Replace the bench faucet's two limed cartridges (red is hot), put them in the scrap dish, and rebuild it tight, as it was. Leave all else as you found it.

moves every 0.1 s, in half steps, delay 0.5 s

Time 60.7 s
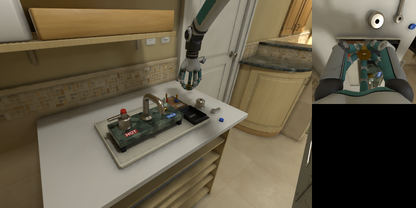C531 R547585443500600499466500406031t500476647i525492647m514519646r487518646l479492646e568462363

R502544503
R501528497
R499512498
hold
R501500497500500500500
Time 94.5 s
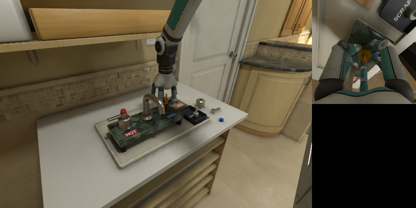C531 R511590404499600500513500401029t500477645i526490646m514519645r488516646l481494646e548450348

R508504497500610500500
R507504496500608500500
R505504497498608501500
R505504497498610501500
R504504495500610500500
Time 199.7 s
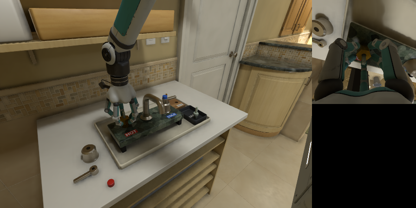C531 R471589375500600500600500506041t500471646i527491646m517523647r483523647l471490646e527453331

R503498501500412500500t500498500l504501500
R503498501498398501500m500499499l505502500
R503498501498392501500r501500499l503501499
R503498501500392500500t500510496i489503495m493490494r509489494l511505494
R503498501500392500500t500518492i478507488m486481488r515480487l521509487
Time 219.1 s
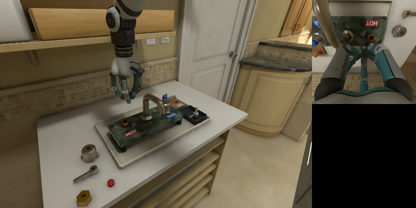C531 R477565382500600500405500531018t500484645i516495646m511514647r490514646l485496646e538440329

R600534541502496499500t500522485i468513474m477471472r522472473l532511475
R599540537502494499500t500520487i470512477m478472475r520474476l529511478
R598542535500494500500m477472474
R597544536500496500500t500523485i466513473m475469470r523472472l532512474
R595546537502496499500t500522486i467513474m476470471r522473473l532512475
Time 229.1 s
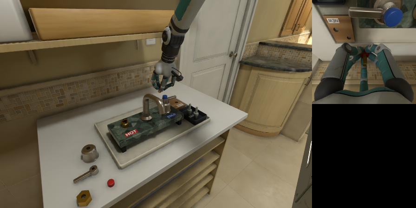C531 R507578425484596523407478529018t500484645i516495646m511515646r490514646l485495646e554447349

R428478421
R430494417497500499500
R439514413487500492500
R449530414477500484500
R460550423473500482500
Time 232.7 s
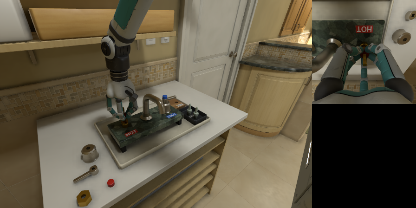C531 R471585375500600501405500532019t500484645i516495646m511515646r490515646l485496646e529450330

R504518499t501521486i467513472m477472473r522473473l531511476
R504518499t501522485i466514470m477470471r523472471l532512474
R504520499t501521486i466513471
R503524498499500498500t501521486m478471473r523472472
R503524498
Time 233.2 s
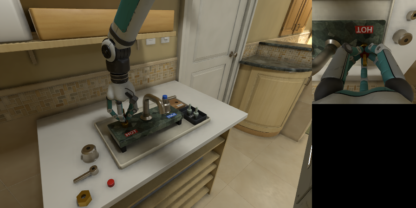C531 R471587375499600501405499532019t500484645i516495646m511515646r490515646l485495646e528452331

R504524499
R504524499
R504524499t500523484i466511473m479470473r520472473l534511472
R503528498
R503532498
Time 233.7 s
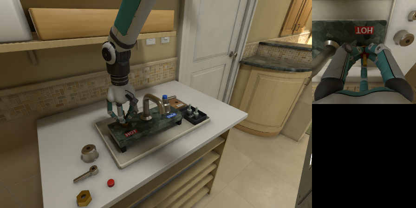C531 R471590375500600501405500532018t500485645i516495646m511515646r490514646l485495646e527453332

R503538498
R499500503500500500500
hold
hold
hold
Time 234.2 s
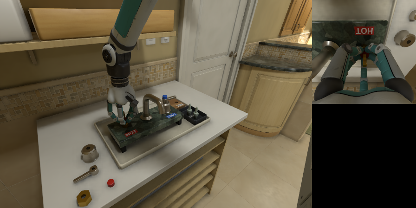C531 R471591375499600501405499532018t500485645i516495646m511514646r490514645l486495645e527455332

hold
hold
R503498501500500500500
hold
hold
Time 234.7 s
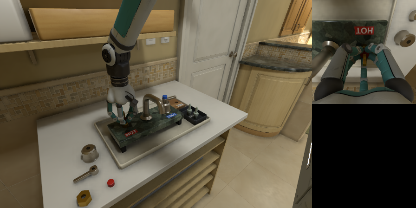C531 R471590375500600500405500532018t500484645i516494646m511514646r490513645l486494645e527454332

hold
R504498499
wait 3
R501500502t500519488i472509479m482476479r517477480l528510479
R499502503500498500500t500507496i488504494m492490494r507490494l512504494
Rt500499500i499500500m500500501r500500501l500500501
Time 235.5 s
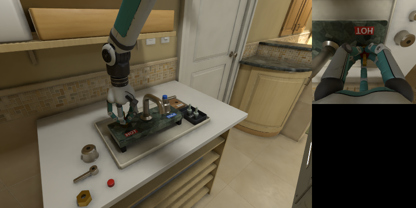C531 R471590375500600500405500532018t500485645i516495646m511514646r490514645l486495646e527454332

Ri501500500m500501500r500501500l499500500
Rr500501499
R501500502t500500499m500501499r500501499l500501499
R503482501501500502500t500498499i501500499m501502499r498502499l498500499
R502460499t500494499i506499499m504505499r496506500l492498499
R500430493501494502500t500488501i511497499m506509500r494509501l487497500
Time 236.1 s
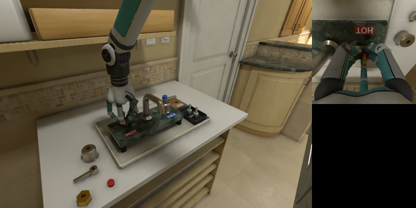C531 R470590375500600500405500531021t500482646i518494647m512515647r489514646l484493647e527454332

R500414478500484500500t500487501i513496500m507510501r493511501l486496501
R497424452500474500500t500487501i512496501m507510501r492511501l487496501
R492450423499466498500t500491501i509497501m505508501r494508501l490497501
R484482405499458498500m503505500
R476508400499452498500
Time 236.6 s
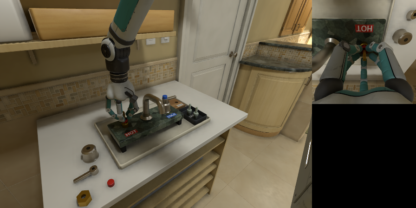C531 R470585375499600501405499531029t500478645i521493646m514519645r487518645l480493645e528452331

R474528400499450498500t500499500
R471536404500448500500t500499500
R471542406498446501500
R470546409498444501500
R470554412498446501500
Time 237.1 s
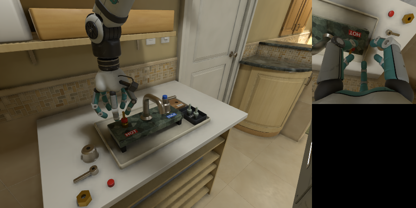C531 R467572357500600501400500501059t500463647i536488647m522531647r478530647l464488647e532439320

R468558416498450501500
R468562420498454501500
R473566427500460500500
R478568442500468500500
R485564460499478503500
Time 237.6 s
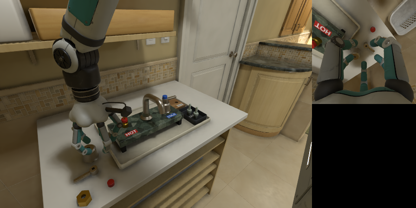C531 R459583332500600500411500453060t500462647i536488647m522531646r478531647l464488647e523443310

R494548480499488503500
R500532493498494501500
R502514499
hold
hold
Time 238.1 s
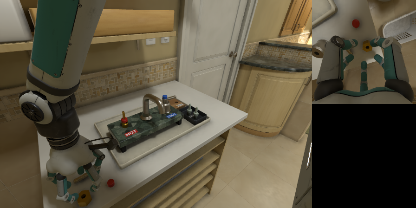C531 R451601313501600500434501425060t500462647i536488647m522531646r478531647l464488647e512456301

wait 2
R502506499t500504500i496501500m498497500r502497500l504501500
R503514498t500505500i495502500m497496500r503496500l505502500
R503520498t500505500r503496500l505502500
R503518501t500505500i495502500m497496500r503495500l505502500
R503512501t500505500i495502500m497496500r503495500l505502500
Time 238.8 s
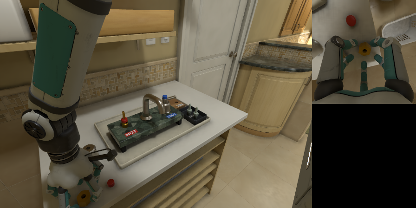C531 R450607312500600499437500422060t500462647i536488647m522531646r478531647l464488647e509462301

R503506501t500505500i495501500m497496500r503495500l505502500
Rt500505500i495501500m497496500r504496500l506502500
Rt500505500i495502500m497496500r504496500l506502500
Rt500505500i495502500m497496500r504495500l506502500
Rt500505500i495502500m497496500r503495500l506502500
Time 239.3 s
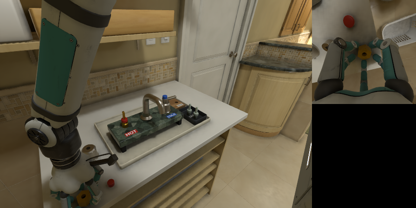C531 R450612311500600499437500422049t500468647i531490647m519527646r481526647l469490647e508465301

Rt500501500i499500500m497496500r500499500l501500500
Rt500503499i495501498m498497499r503495498l505501498
Rt500508496i488504494m494492495r507489494l512504494
Rt500513493i482506490m491487491r511484490l519506490
Rt500510495i486505493m493490494r509488492l515505492
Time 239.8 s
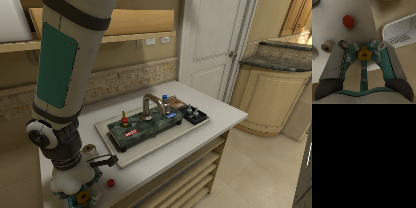C531 R450612311500600499437500422035t500475647i524492647m515521647r486520647l476493647e507466301

Ri487504494
R503494501501498502500r508488493
R504480502501496502500
R506458506500492500500
R512434521500482500500
R520418540500470500500t500510495i486504493m492490494r508487492l515505492
R526414560500460500500t500511495i484505492m491489493r509485492l517505491
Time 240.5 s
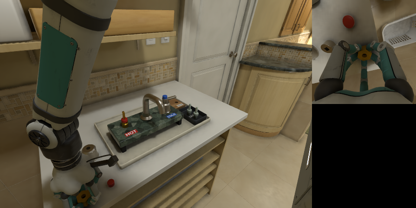C531 R450613311500600499437500422031t500476646i523493646m514519646r487519647l478493647e507466301

R531418571500452500500t500512494i483505491m490487492r510484490l518506490
R533424579500446500500t500513494i482506491r510483490l519506490
R535430580502442499500
R533432581502438499500
R532434584500438500500
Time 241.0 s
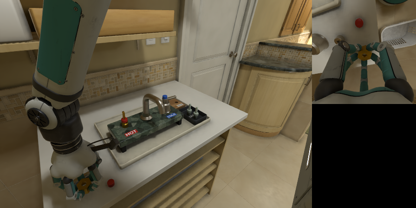C531 R452600316499600500449500414031t500476646i523493647m514519646r487519647l478493647e512456302

R530438588500438500500
R529446594502438499500
R527458598502442499500
R528476599500448500500
R526500596500456500500
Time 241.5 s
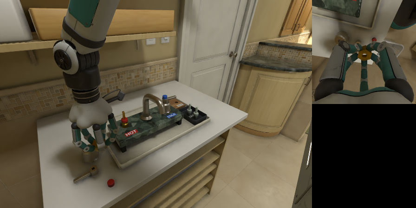C531 R460581336499600500496500400031t500477646i523493646m514519646r487519647l478493647e524442311

R525524584500466500500
R518542555502478499500
R511550527502486499500
R504542507
R503526501t500509496i487503494m493491495r506487493l514505493
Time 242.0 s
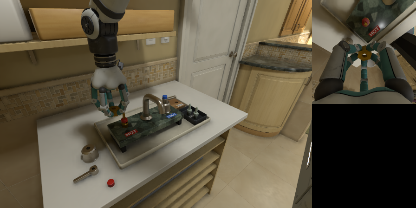C531 R467569361500600499548500412031t500477646i523493646m514519646r487519647l478493647e532439321

R503510501
hold
hold
hold
hold
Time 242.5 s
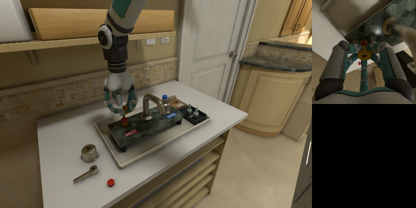C531 R470579374501600499564499423031t500477646i523493646m514519646r487519647l478493647e530447329

R502500499
R502500499501500502500
R503502501
R504504499
R504508499
R503508501
R503508501
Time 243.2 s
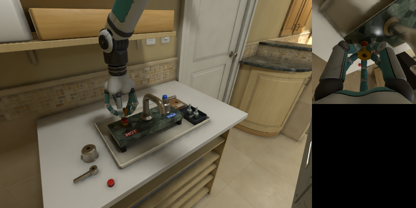C531 R470581374500600500564500423031t500476647i523493647m514519646r486519647l478493647e530448330

R503508501
R503508501
R502508499t500510495m493490494r507486493l516506492
R503508498t500511495i485504493m492488494r508485492l517506491
R504508499t500513493i483504491m491487492r509483490l519507489
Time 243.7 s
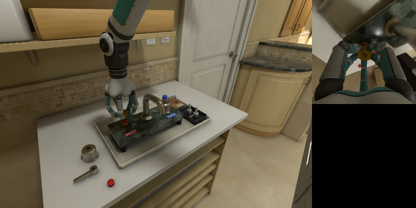C531 R470583374500600500564500423031t500476647i523493647m514519646r486519647l478493647e529449330

R503508501i482504491m490486492l520507489
R503508501
R503508501
R503508501
R503508501
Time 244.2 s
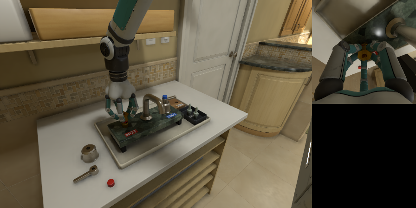C531 R470586374500600500564500423031t500476647i523493647m514519646r486519647l478493647e528451330

R503508498
R503510498
hold
R503498501
Rm490487492
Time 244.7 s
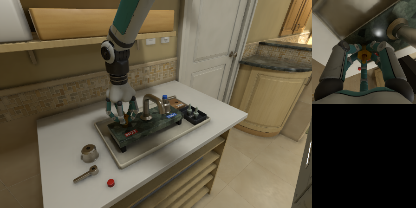C531 R470589375500600500564500423031t500477646i522493646m514519646r486519647l478493647e527453331

hold
hold
hold
hold
R503496501500506500500
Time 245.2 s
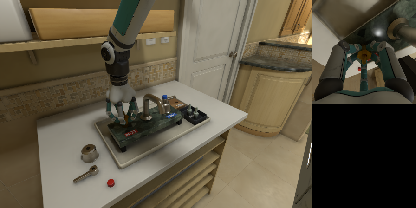C531 R470589374500600500564500423031t500477646i522493646m514519646r486519646l478493647e527453331

R503496501498514501500
R504496502498532501500
R504496502500552500500
R506496501500576500500
R506496501500596500500
R506496501500606500500
R504496499500608500500
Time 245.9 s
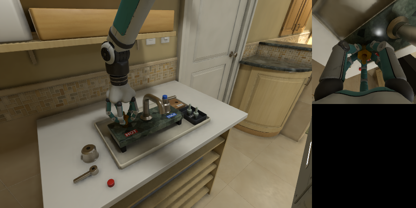C531 R470589374500600500560500420031t500477646i522492646m514519646r487519646l478493647e527453331

R504496499500608500500i483505491r508482490
R504496499500608500500
R504496499500606500500
R504496499500606500500
R504496499500608500500
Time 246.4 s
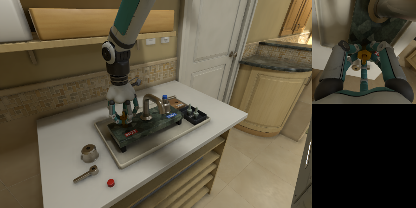C531 R470589375499600500493500400031t500477646i522492646m514519646r486519647l477493647e528453332

R504498499500608500500
R503498498498608501500
R503496498498608501500
R502498499500608500500t499513494l521506488
R502498499500608500500
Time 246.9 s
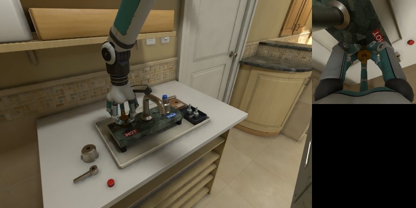C531 R470589375500600501413500451031t500477646i522493646m514519646r486519647l477493647e528453331

R502498499500608500500
R503498501500608500500t499513494i484505492m490488492
R502498499501608502500
R502498499501608502500
R503498501501608502500
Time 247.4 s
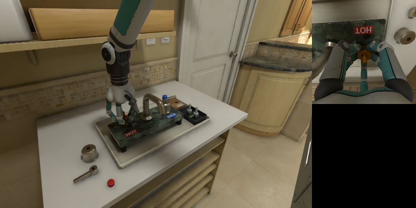C531 R471589375500600501411500546031t500477646i522493646m514519646r486519647l477493647e527453331

R501498502500608500500
R501498502500608500500
R501498502501608502500
R503498501501608502500
R503498501501606502500
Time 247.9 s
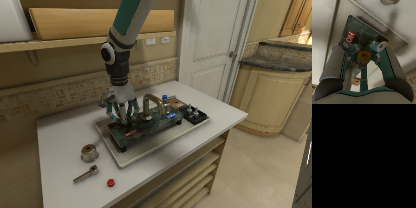C531 R471589375501600500490500599031t500477646i522493646m513519646r486519647l477493647e527453331

R501498502500606500500
R501498502500608500500t499513494m492487492r509483491l521508488
R503498501501608502500
R503498501501590502500
R504498502500566500500
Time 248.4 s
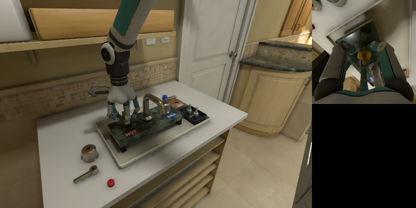C531 R471589374500600500577500563031t500477646i522493646m513519646r486519647l477492647e527454332

R504498502500538500500
Rt499513494r509482490l521507488
hold
R503498501500500500500
hold
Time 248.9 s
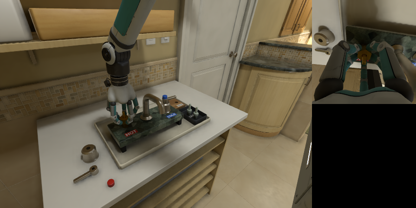C531 R470589374499600500597500475031t500477646i522493646m513519646r486519647l477493647e527453332

Rt499511494i486504493m492489493r508484491l519506489
Rt500505498i494502498m496495498r504492497l509503496
R504498502502498499500t500499500i500500501m500500501r500500501l500500501
R504498502502496499500i501500500m501500500r500501500l499500500
R503500501500494500500t500499500m501500500
R503500501500480500500i501500499m501500499r500500499l500500499
R503500501500458500500t500498499i502499499m501502499r499501499l499500499
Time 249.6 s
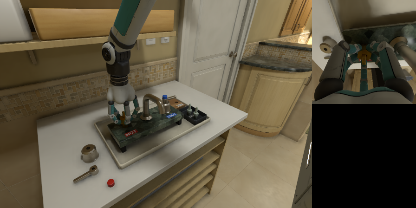C531 R470590374499600499591500459031t500477646i522493646m513519646r486519647l477493647e527453332

R504498499500430500500t500494500i506498500m503505500r496505499l495498499
R504498499500408500500t500493500m504505500l494498499
R503496501500396500500t500495500m503503501r497504500l496499500
R502498499500392500500t500499500r499501500
R502498499500392500500l501500500
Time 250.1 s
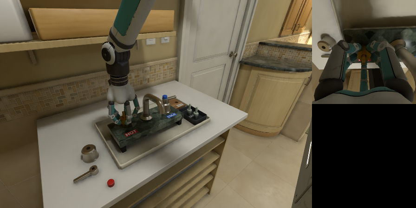C531 R470590375500600500595500469035t500475647i523493646m515520646r485521647l474492648e527454332

R504498499500392500500l501500500
R503496501500392500500
R503496501500392500500
R503498501500392500500
R503498501500392500500
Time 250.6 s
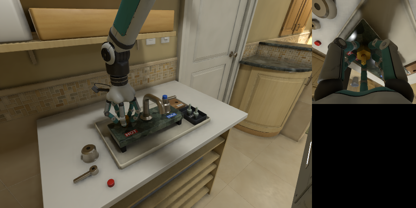C531 R470590375500600500585500553047t500468646i529491647m518525647r481525646l470490647e527454332

R503498501500392500500
R503498498500392500500
R503498498500392500500
R503496501500392500500
R503498501499392498500
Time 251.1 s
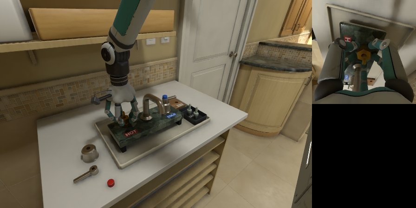C531 R470589375500600501502499600046t500469646i529491647m518525647r481525646l470490647e527453331

R503498501499392498500
R503498501500392500500
R503496501501392502500
R504496499500392500500
R503498498500392500500
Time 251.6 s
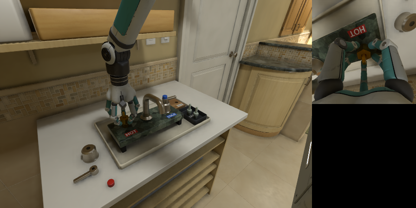C531 R470589375500600501417499556046t500469646i529491647m518525647r481525646l470490647e527453331

R502498499500392500500
R503498501500392500500
R503498501500392500500
R503498501500394500500
R503498501500392500500
